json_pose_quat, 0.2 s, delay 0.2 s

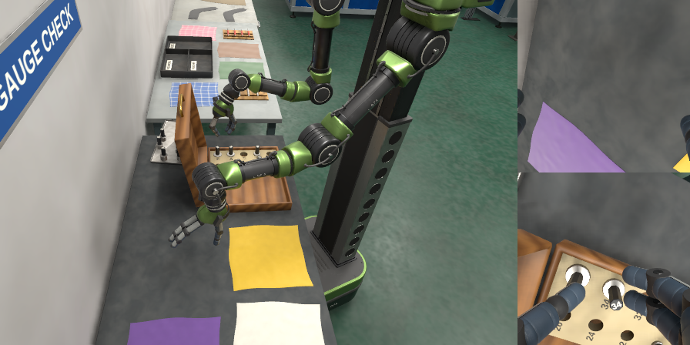R 432 -284 124, -1 -3 -100, -99 -14 2, 31, tips 0 -24 145, 12 24 146, -12 24 147. L 727 221 135, 48 0 -88, -88 0 -48, 126, tips 0 75 145, 12 -74 147, -12 -74 147. Base. Camera 919 875 1015, -38 -65 -66, -89 45 7
{"right": {"position": [0.432, -0.284, 0.124], "rotation": [0.015, 0.755, -0.655, 0.004], "gripper": 0.031, "thumb": [0.000, -0.024, 0.145], "index": [0.012, 0.024, 0.146], "middle": [-0.012, 0.024, 0.147]}, "left": {"position": [0.727, 0.221, 0.135], "rotation": [0.174, -0.685, 0.685, -0.174], "gripper": 0.126, "thumb": [0.000, 0.075, 0.145], "index": [0.012, -0.074, 0.147], "middle": [-0.012, -0.074, 0.147]}, "base": [0.000, 0.000, 0.000]}

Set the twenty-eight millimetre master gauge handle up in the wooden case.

{"right": {"position": [0.422, -0.367, 0.126], "rotation": [0.001, 0.799, -0.602, 0.006], "middle": [-0.012, 0.024, 0.146]}}
